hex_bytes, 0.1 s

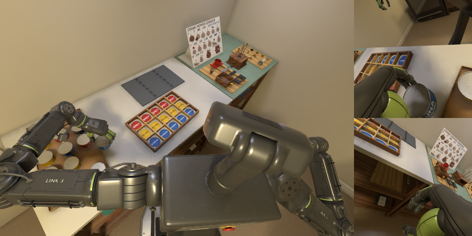R 536 706 403, -5 100 7, -44 -9 89, 28, tips 15 25 124, 24 68 125, 6 69 125, -10 40 66, -22 39 59. L -270 744 391, 0 100 -1, -100 -1 -7, 59, tips 15 -9 124, 24 -83 125, 6 -83 125, -10 -41 57, -22 -41 52. Base. Camera 851, 9 80 60, 99 -12 0

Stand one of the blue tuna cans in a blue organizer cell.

800800800800800800B4280080080080080080080080080080080080080080080075B6CB7FC7FB8027D488D800800800800800800800800800800800800800800800800800800
